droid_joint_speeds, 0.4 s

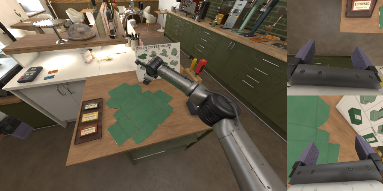R joints 87 13 -79 56 62 -68 -20, 769 -78 1087, 56 10 -82, 76 -45 47, 94. L joints 142 79 -124 117 106 -102 37, 386 430 1176, 0 0 -100, 0 -100 0, 94. Torso joints 350. Base. Head -4 49. Camera 238 -6 1497, 66 -5 -75, -7 -100 0

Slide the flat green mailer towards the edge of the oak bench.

[-0.02, -0.01, 0.00, -0.30, -0.24, 0.28, -0.87, 0.00, 0.01, -0.01, 0.01, -0.01, 0.01, -0.02, 0.00, 0.00, -0.009, 0.000, 0.000, 0.000, 0.00, 0.00]
